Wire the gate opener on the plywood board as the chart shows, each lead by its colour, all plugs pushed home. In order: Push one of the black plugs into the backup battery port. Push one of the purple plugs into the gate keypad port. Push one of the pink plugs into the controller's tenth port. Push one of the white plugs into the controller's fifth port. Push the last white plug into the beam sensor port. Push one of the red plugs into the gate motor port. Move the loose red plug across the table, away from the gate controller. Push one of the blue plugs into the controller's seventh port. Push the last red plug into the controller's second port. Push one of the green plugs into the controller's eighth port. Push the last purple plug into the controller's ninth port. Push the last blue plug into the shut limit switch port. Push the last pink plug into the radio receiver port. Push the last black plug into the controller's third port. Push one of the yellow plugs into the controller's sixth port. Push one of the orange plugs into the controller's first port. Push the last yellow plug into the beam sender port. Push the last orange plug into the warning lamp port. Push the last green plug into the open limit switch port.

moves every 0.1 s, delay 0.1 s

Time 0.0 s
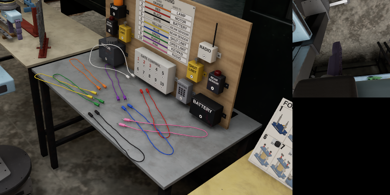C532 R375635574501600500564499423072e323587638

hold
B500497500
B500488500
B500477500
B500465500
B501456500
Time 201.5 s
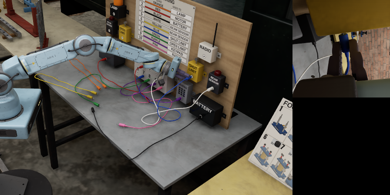C532 R561698607587523456516403481012e438667618

R506500506
R507500507
R508500509
R507500508
R505500505
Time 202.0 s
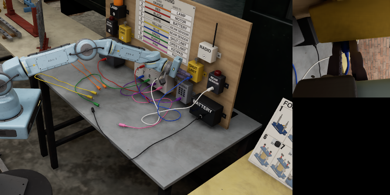C532 R562698608586523454515403481012e440672617

R503500501
R502500501
R502500501
hold
hold
R500500500500500500500
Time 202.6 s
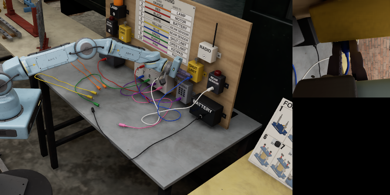C532 R562698608587523456515403481012e439670617

hold
hold
hold
R500500500500500500512
hold
hold
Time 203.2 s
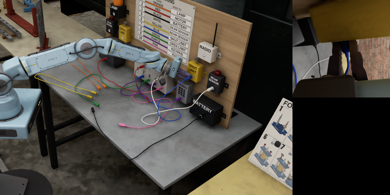C532 R562698608587523455515403481016e439670617

hold
R500500501
R500501503
R498501505500499500500
R493500504
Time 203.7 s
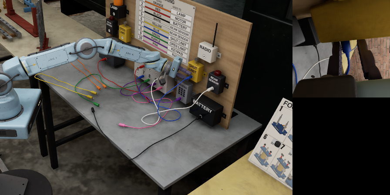C532 R562698609587523456516403481024e439670618

R486498501501500501500
R476497498505502505500
R468499494511503510500
R464502488517504516500
R465507482521504522500
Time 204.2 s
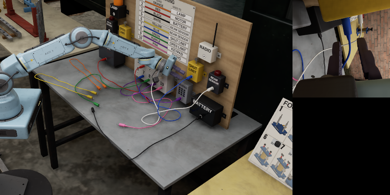C532 R550698608583537457525408469024e431650618

R468509479523502524500
R469509480522498524500
R472510482520492523500
R474511484519488523500
R475512484517485522500
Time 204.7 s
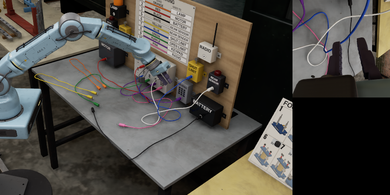C532 R533703598559579483559444442024e429634586

R474512484515481522500
R474513482512476519500
R474514481509471515500
R473515480506468511500
R474516480504467507500
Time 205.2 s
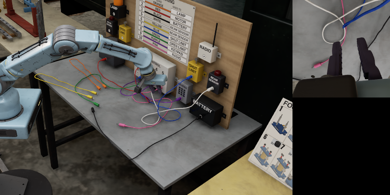C532 R518710589527594520593480468024e429640558

R475516480503466506500
R475516480502466506500
R475517479502466505500
R474518479501466505503
R476518479500467505500
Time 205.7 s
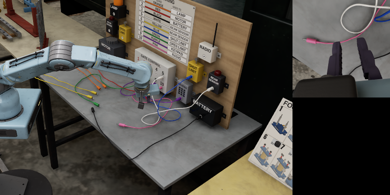C532 R504719579500595531595490530024e429647544

R476518480499467505500
R478518480499469505500e503513492
R480516482499472504500e503510494
R486513486499479503500e502507497
R491508492499487502500e503504500
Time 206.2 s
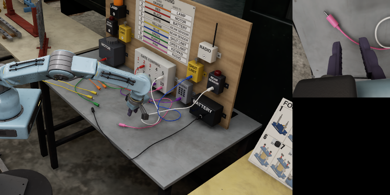C532 R492729569476595522564498577027e430652540

R496504496499493501500e501502500
hold
hold
hold
R497507502502499504500
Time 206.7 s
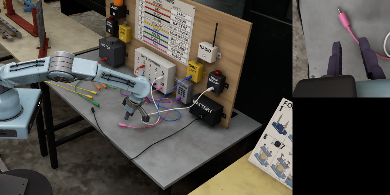C532 R490730567473595519557500582027e430653540

R495513503505498508500
R496513502505498509500
R495510502505498508500
R495509502505498508500
R496510502505497508500e508520501
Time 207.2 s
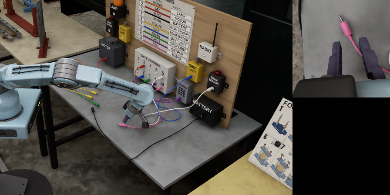C532 R488736568459587526553500585027e434662541

R496511503505497508500e507531492
R495512502504498507500e505539484
R494515501503499505500e502532486
R494516503502499504500e502521495
R496513503e502512499
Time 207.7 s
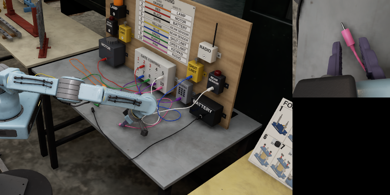C532 R485744570448580530550500586027e436678536

R498508501500500500473
hold
R499502500
hold
hold
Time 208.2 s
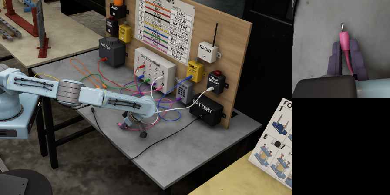C532 R485745570448580531550499586013e436679535

hold
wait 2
R499500500
R499495500e500493500
R499486500e501485501
R500478500e500479501
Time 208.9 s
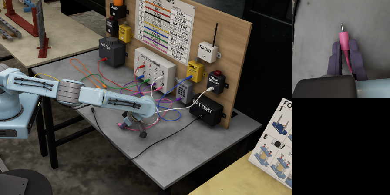C532 R484744570448580530550500586012e436675535

R500478500e501481500
R500479500e501480500
R500479500e501480500
R500480500e501481500
R500482500e501482501
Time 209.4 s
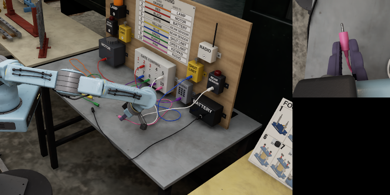C532 R484731570448580530550500587012e436664535

R500484500e501484501
R500489500e502489500
Re502494500
hold
hold
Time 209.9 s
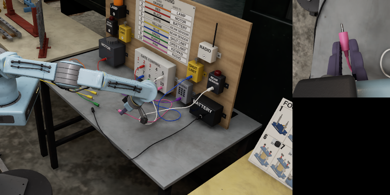C532 R484726570448580530550500587012e436659535

hold
hold
R502498501500503500500
R504497501500506499500
R507494502500512498500
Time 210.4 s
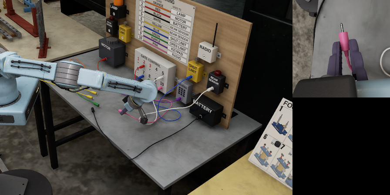C532 R485725571450580532554500584012e436659535

R511492504499518497500
R515490505498525496500
R518488506498530495500e487495479
R520486505498532495500e487494480
R521487505497533496500e487490484
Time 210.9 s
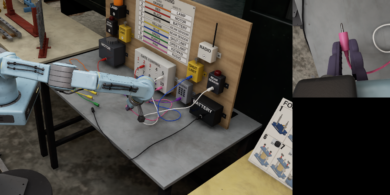C532 R494720573475584548587497550012e430656526

R522488505496534496500e489487488
R522488503496533495500e490484491
R522488503496533495500e492481496
R523488502495534495500e494478501
R523489501494532494500e496473508
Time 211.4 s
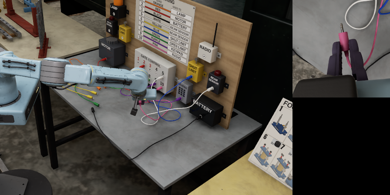C532 R506713574513588545599491488012e426647523

R523490501494530492500e498462520
R521490501493527490500e499453533
R519490500492525489500e501453542
R518489500491524489500e502457550
R517489500490522490500e503464556
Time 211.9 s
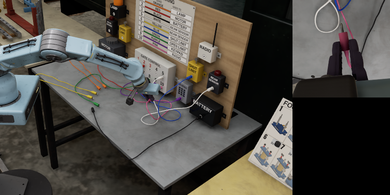C532 R517707575546587518578471444012e426625541

R515489500489521491500
R515488500489521492500e505478564
R516486500487521492500e505488559
R517485500486520491500e506497552
R522480503482516488500e507504555
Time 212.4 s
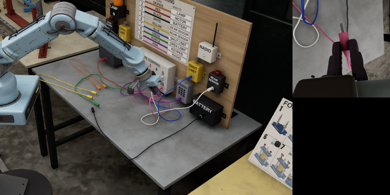C532 R526701575558579480546448428012e429616572

R528472505476513486500e508511560
R532466510472507484500e508517559
R534461512470501482500e507520553
R534457515473493482500
R534453519477486483500
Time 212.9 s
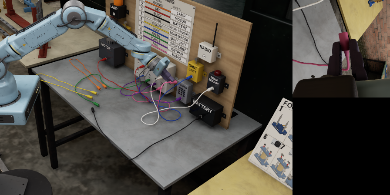C532 R543682580574541447520411459012e433623599

R531452521482480486500
R528454523486475488500e496496506
R527461525490478491500e500501503
R528470527493483493500e506511500
R525481523495490496500
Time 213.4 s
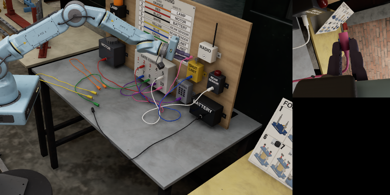C532 R558660592595514472511401487012e434625603

R517490515497495498500
R509495509
hold
hold
hold
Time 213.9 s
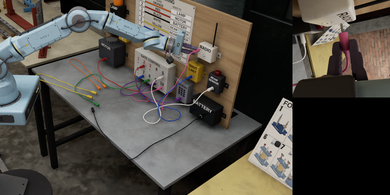C532 R563658596596512475509401490012e436630603

R502504499
R504508497499501499500
R506512495497502498500
R507514495497503497500
R507514497498502498500
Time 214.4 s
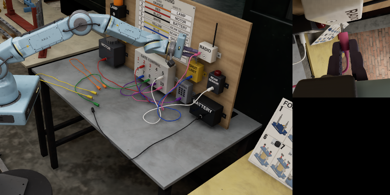C532 R566663594596509472507401492012e439636603

R506509498
R504504499
R502502501
R502500502
R501499502
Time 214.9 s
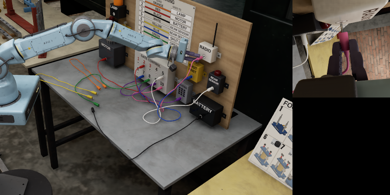C532 R568665594596508472506400493012e441640603

R502500502
R502500502
R503500502
R503500503
hold
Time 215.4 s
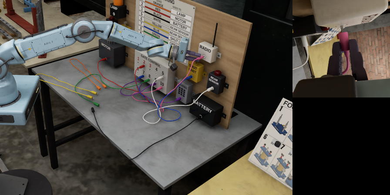C532 R569665595596508472506400493012e441642603

hold
R503500504
R505500506
R506500507
R506500508
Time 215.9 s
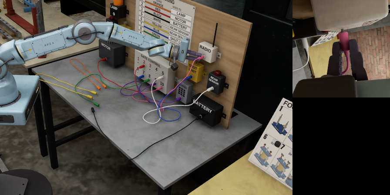C532 R570665596595508471506400493012e442645603

R507500509
R506500509
R502500505
R500500501
R499500500
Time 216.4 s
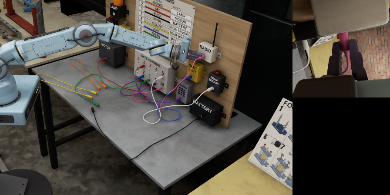C532 R571665597595508471506400493012e442645603

hold
hold
R500500500500500500500
hold
hold
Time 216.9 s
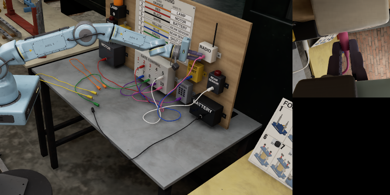C532 R571665597596508471506400493012e442645603

hold
R499500500500500500512
hold
R500499500
hold
hold
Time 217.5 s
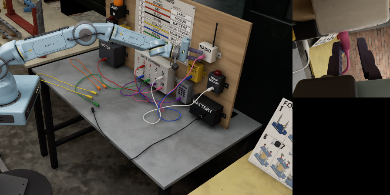C532 R571665596596508471506400493024e442645603

R499501501
R497502503
R494502505
R490500506
R481497506502502502500
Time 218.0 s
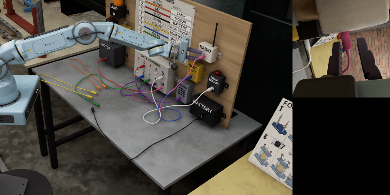C532 R569666598596508471506400493024e441642606

R470495506504504504500
R457497502509509509500
R447502498514514514500
R442509496517517517500
R441518496518517519500
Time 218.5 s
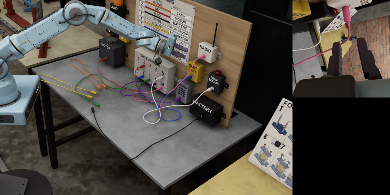C532 R547665600588527460518405474024e427618610

R442526497520514521500
R444529499522509523500
R448530501523504523500
R448532503524501523500
R449531504523497522500
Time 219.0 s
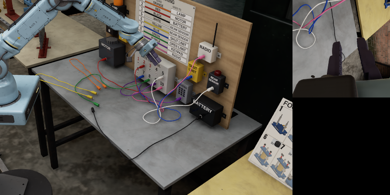C532 R517680600561572467542436436024e417602595

R450530505522492521500e495489446
R451529503519485519500e496494443
R452528501516479516500e496498448
R452528500513475514500e498503452
R450530497511473513500e501510447
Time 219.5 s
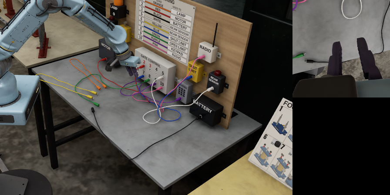C532 R490696602534594507574478437024e414599569

R450530493509471510500e502516444
R451530490506469507500
R450532488504467505500
R452533487503468504500
R455535489503469504500
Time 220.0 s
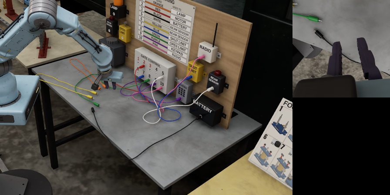C532 R462714598508595529599495487024e414609544

R461536493502472503500
R473531497501478503500
R485522501500485502500
R495512502500492501500
R499504502
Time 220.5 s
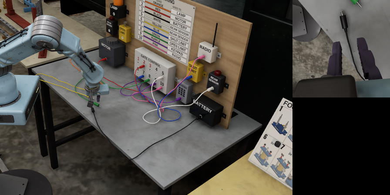C532 R447729596491595531596500528024e420620537

R500501500
hold
hold
R499504501501500500500
R499510502503501501500
